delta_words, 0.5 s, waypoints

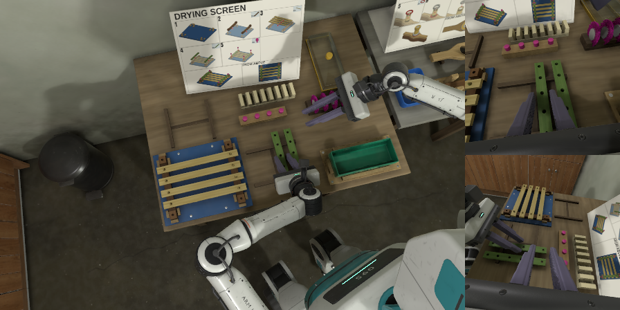R 227 946 362, -71 68 -16, -22 0 97, 30. L 164 1084 263, -15 76 64, 97 0 23, 31. Base. Camera 1921, -1 97 25, 100 1 0

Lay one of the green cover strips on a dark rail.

R right 0 L down 8 tipaway 0 close 31 B500500500
